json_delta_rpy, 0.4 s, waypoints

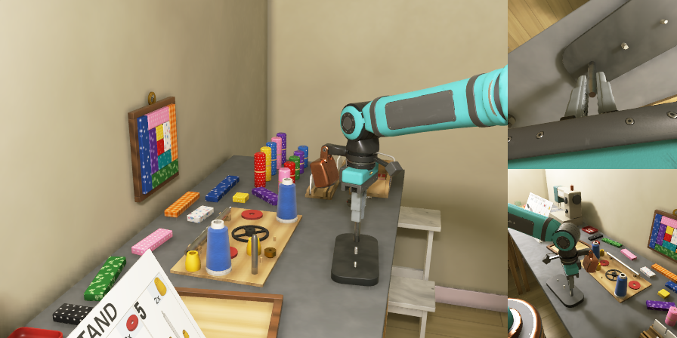R 485 -212 88, 0 0 -100, -5 100 0, 13. Base. Camera 30 867 572, 54 -78 -31, -82 -57 0

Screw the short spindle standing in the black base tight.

{"arm": {"position": {"x": -1.1, "y": -0.2, "z": -0.2}, "rotation": {"roll": 0.0, "pitch": 0.0, "yaw": -57.5}, "grip": 0.00}, "base": {"forward": -0.1, "left": 0.0, "turn_left": 0.0}}
